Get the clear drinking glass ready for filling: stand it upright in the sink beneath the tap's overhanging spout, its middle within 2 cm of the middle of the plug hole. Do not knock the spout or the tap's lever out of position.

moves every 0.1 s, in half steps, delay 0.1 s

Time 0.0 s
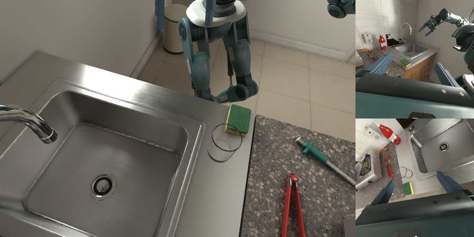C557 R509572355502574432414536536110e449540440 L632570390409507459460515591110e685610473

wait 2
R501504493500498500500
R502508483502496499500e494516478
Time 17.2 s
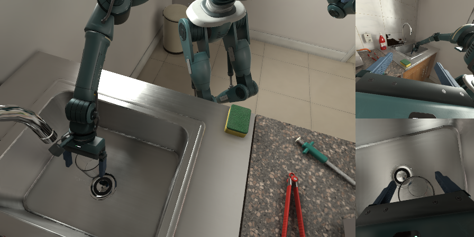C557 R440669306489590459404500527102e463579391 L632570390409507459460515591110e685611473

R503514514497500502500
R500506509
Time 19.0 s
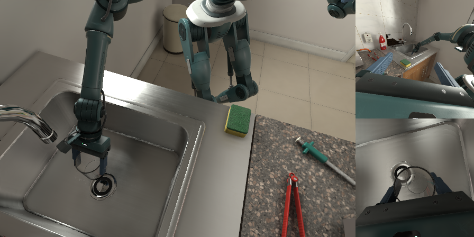C557 R443670306486589457405500530078e462579391 L632570390409507459460515591110e685611473

R527496457497506499500
R518500471497504499500
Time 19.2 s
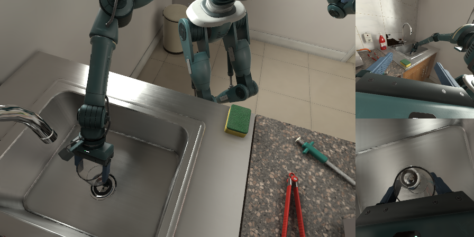C557 R447669300485589458406500533078e466581388 L632570390409507459460515591110e685611473

R510502481500504500500
R506502490
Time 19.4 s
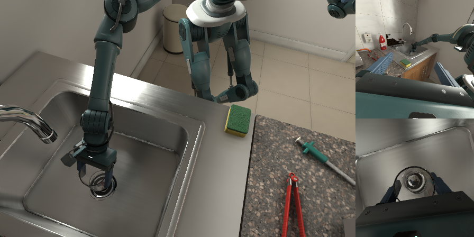C557 R449670297485589457406500534078e468583385 L632570390409507459460515591110e685611473

hold
hold
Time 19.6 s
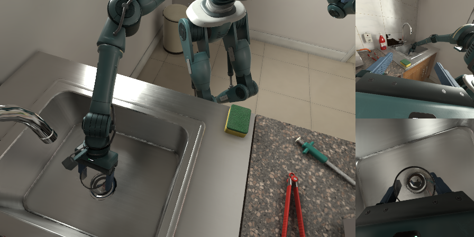C557 R450670295484589458406500535078e470584384 L632570390409507459460515591110e685611473

hold
R498502501
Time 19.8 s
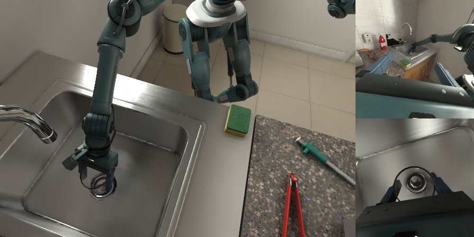C557 R450670295484589458406500535078e470584384 L632570390409507459460515591110e685611473

R498508501
R500510500
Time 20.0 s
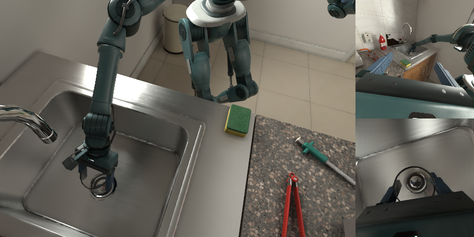C557 R449670295484589458406500535078e470584384 L632570390409507459460515591110e685611473

R502510499
R500508500
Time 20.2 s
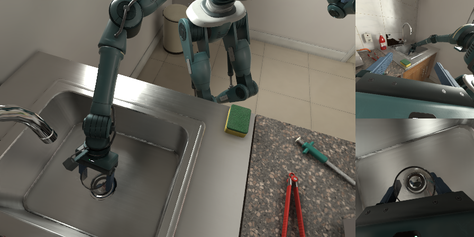C557 R449672295484589458406500535078e471585384 L632570390409507459460515591110e685611473

R500510500
R500498500
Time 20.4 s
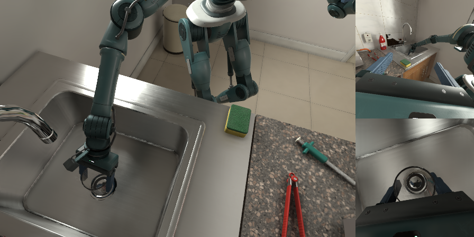C557 R449672295484589457406500535078e472586383 L632570390409507459460515591110e685610473

hold
hold
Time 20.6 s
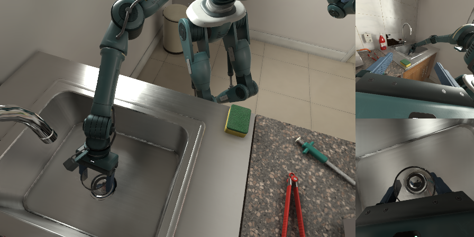C557 R449672295484589457406500535078e472586383 L632570390409507459460515591110e685611473

hold
hold
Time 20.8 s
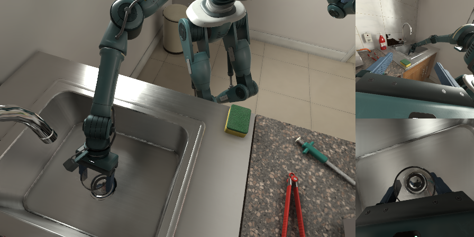C557 R449672295484589458406500535078e472586383 L632570390409507459460515591110e685611473

hold
R500500500500500500532
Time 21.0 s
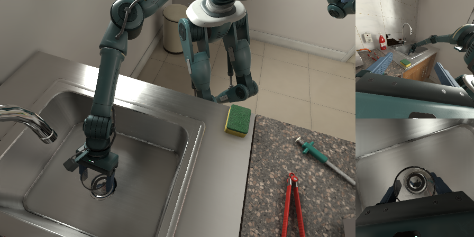C557 R449672295484589458406500535078e472586383 L632570390409507459460515591110e685611473

hold
hold
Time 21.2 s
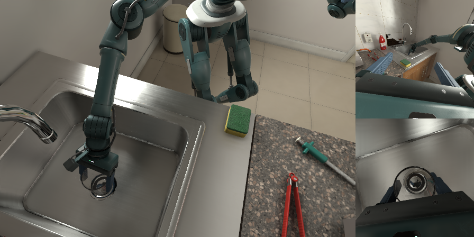C557 R449672295484589458406500535078e472586383 L632570390409507459460515591110e685611473

hold
hold
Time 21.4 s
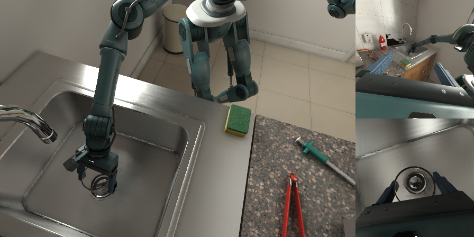C557 R449672295484589458406500535096e472586383 L632570390409507459460515591110e685611473

hold
R501498502
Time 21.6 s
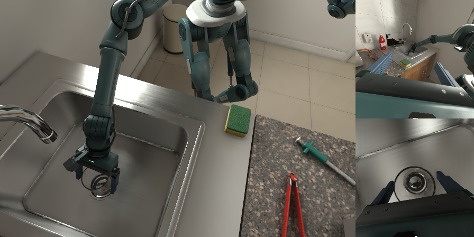C557 R449672295484589458406500535110e472586383 L632570390409507459460515591110e685611473

R504488507
R506472515
